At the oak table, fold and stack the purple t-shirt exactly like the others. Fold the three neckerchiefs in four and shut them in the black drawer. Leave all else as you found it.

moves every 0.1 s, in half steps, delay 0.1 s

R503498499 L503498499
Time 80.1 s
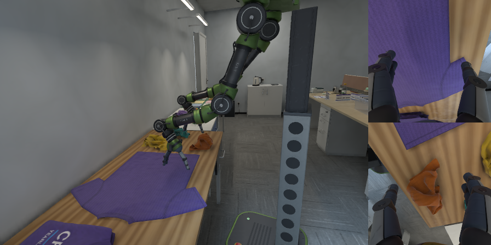C515 R514612614500600500413500550126t500425646i512574647m488574647e578528602 L486628509500600500587500450126t500575645i512426647m488426647e549543498

R495494511500492507500 L488488497503504502500
R481486526500482519500 L462472493509512508500
R473478540502472527500 L439458488514520511500
R470472545503466530500 L431448486516524512500
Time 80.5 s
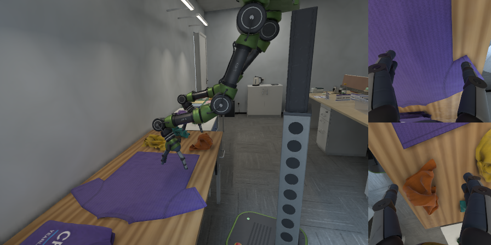C515 R511611617492600500410493542126t500425646i512574647m488574647e580529602 L480625508497600504584505446126t500575645i512426647m488426647e548542498

R473468547504462531500 L432446481513524513500
R478466547505462529500 L434444478513524513500
R482462548506462528500 L437442473510524514500
R485460547510462525500 L441440470510524514500
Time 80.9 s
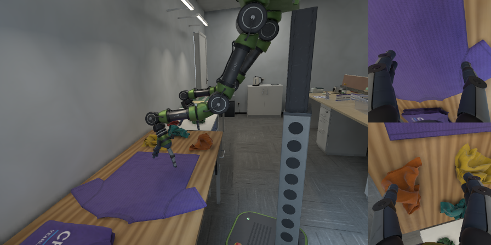C515 R506605625475597499405476521126t500425646i512574647m488574647e585532603 L468616505491599514574515435126t500575645i512426647m488426647e544541496

R490458546511460524500 L443438467509526512500
R496456545513460520500 L444438465506526513500
R501454543514460518500 L447436460504526512500
R506450544514462516500 L453436459503526511500
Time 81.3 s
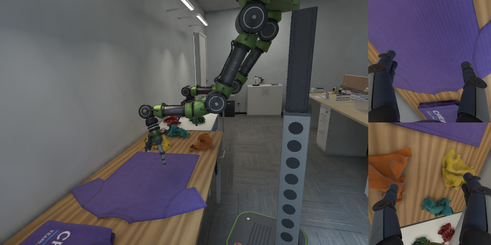C515 R504598633463593498407463496126t500425646i512574647m488574647e590535603 L458605499487597520562524425126t500575645i512426647m488426647e540540494

R513450543515462514500 L455434455503526511500
R517448544516462512500 L459434453500526512500
R523450543520462510500 L463434449498524511500
R527448543521462508500 L466434448496524510500
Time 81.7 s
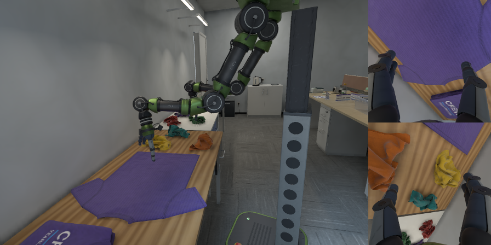C515 R506589640457590497414458472126t500425646i512574647m488574647e595538603 L450594491484596523548528417126t500575645i512426647m488426647e537538492

R530448542521464504500 L468432445496526510500
R535446543522464502500 L472432443495526508500
R540446541523466500500 L474432439493526507500
R547446538523466498500 L478432437491524506500
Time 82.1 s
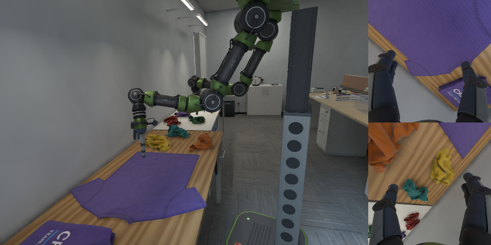C515 R511580647456590499423461449126t500425646i512574647m488574647e600540603 L444583482483596523534528410126t500575645i512426647m488426647e534536489

R549444538524468496500 L484432436491524506500
R556444539525468494500 L487430433490524505500
R559444537524470491500 L488428432488524504500
R564444537525470490500 L492430429486522503500
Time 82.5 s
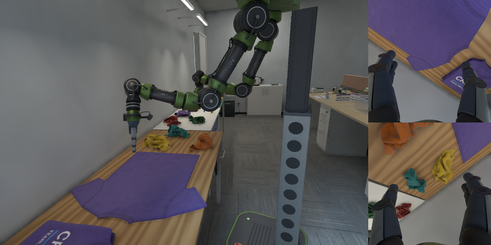C515 R520571654459591503434472430126t500425646i512574647m488574647e605542602 L441572470483596520520523405126t500575645i512426647m488426647e531534485

R568442538526472488500 L498430428486522503500
R574442536526474485500 L500430427485522502500
R579442532525476483500 L504428425483520501500
R581442532526478481500 L507428424483520501500
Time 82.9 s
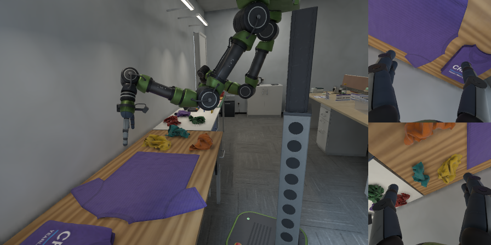C515 R532561660465593511445489418126t500425646i512574647m488574647e610544601 L440560457484598514507515401126t500575645i512426647m488426647e528532481

R567452525521484485500 L506442440486516500500
R543472515 L508466465
L506486487
hold
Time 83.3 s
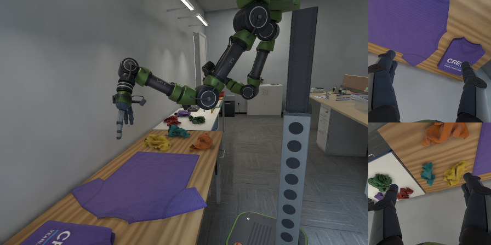C515 R541555663470594517450500413126t500425646i512574647m488574647e613545600 L441553449485598509499509400126t500575645i512426647m488426647e527531479

hold
hold
hold
hold
R504498500 L506496501
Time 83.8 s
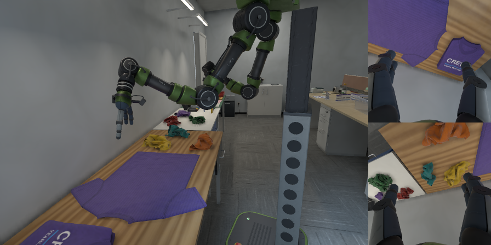C515 R540555663470594517450500413126t500425646i512574647m488574647e613545600 L441553449485598509500509400126t500575645i512426647m488426647e527531479

R506498501 L506496501
L506496501
hold
hold
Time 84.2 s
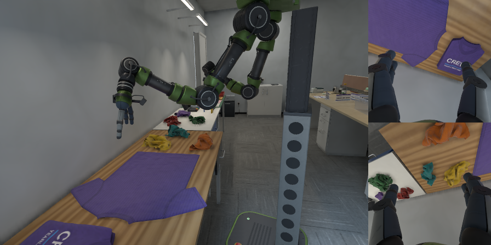C515 R541555663470594517450500413126t500425646i512574647m488574647e613545600 L441553449485598509500509400126t500575645i512426647m488426647e527531479

R529526513499494497500
R556554528496490495500
R578576534494486494500
R585580534494486494500
